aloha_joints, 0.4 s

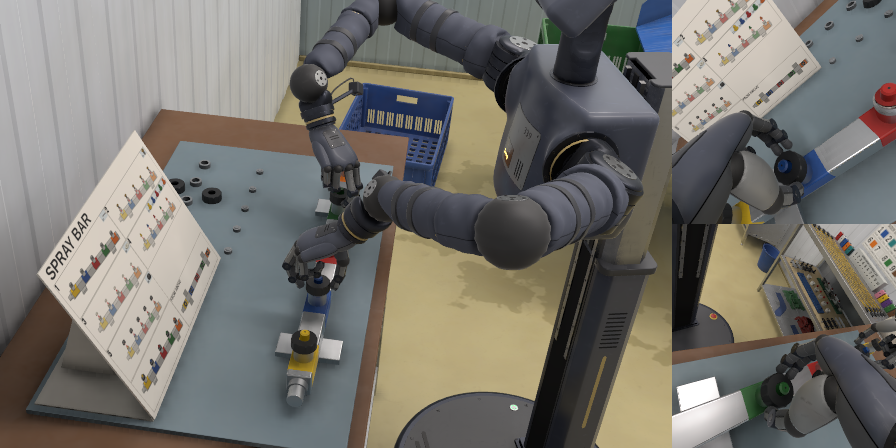R joints 101 50 -110 109 130 -62 -73, 414 -135 106, 0 0 -100, -45 89 0, 42, tips 15 18 125, 23 75 126, 6 76 126, -10 41 66, -22 39 60. L joints 116 46 -126 125 56 -50 76, 490 138 107, 0 0 -100, -95 31 0, 42, tips 16 -18 124, 24 -76 126, 7 -75 126, -10 -40 66, -21 -39 59. Torso joints 690. Camera 665 1330 1063, -14 -81 -57, -99 13 5
[2.018, 0.799, -2.195, 2.187, 0.978, -0.881, 1.325, 0.44, 0.016, -0.018, 0.124, 0.024, -0.076, 0.126, 0.007, -0.075, 0.126, -0.010, -0.040, 0.066, -0.021, -0.039, 0.059, 1.767, 0.871, -1.914, 1.895, 2.262, -1.083, -1.276, 0.44, 0.015, 0.018, 0.125, 0.023, 0.075, 0.126, 0.006, 0.076, 0.126, -0.010, 0.041, 0.066, -0.022, 0.039, 0.060, 0.690]

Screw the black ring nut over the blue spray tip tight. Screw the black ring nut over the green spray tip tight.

[1.932, 0.645, -2.073, 2.178, 0.999, -1.339, 1.915, 0.43, 0.016, -0.020, 0.125, 0.024, -0.075, 0.126, 0.007, -0.075, 0.126, -0.010, -0.041, 0.065, -0.021, -0.039, 0.059, 1.697, 0.699, -1.832, 1.728, 2.293, -1.436, -1.715, 0.44, 0.015, 0.018, 0.125, 0.023, 0.075, 0.126, 0.006, 0.076, 0.126, -0.010, 0.041, 0.066, -0.021, 0.039, 0.059, 0.690]
